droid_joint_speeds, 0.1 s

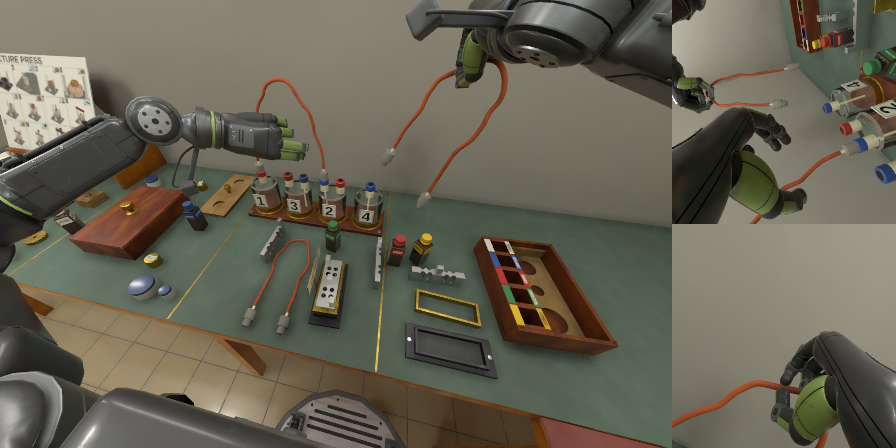R joints 115 32 -79 106 43 -83 69, 565 -84 428, 65 -1 -76, 76 4 65, 0, tips 17 37 107, 19 54 108, 7 45 63, -10 43 56, -22 42 51. L joints 85 73 -68 111 115 -38 -94, 531 223 282, 88 -19 -43, 20 98 -2, 54, tips 15 -12 124, 24 -81 125, 7 -81 125, -10 -40 66, -21 -39 60. Torso joints 320. Base. Head 13 45. Camera 101 19 511, 69 15 -71, 22 -98 0

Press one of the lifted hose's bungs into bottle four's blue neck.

[0.10, -0.31, 0.08, 0.17, 0.01, -0.42, 0.30, 1.00, 0.000, 0.000, 0.000, 0.000, 0.000, 0.000, 0.000, 0.000, 0.000, 0.000, 0.000, 0.000, 0.000, 0.000, 0.000, 0.05, -0.01, -0.21, 0.48, -0.78, 0.42, 0.94, 0.43, 0.000, 0.000, 0.000, 0.000, 0.000, 0.000, 0.000, 0.000, 0.000, 0.000, 0.000, 0.000, 0.000, 0.000, 0.000, 0.000, 0.000, 0.000, 0.00, 0.00, 0.00]
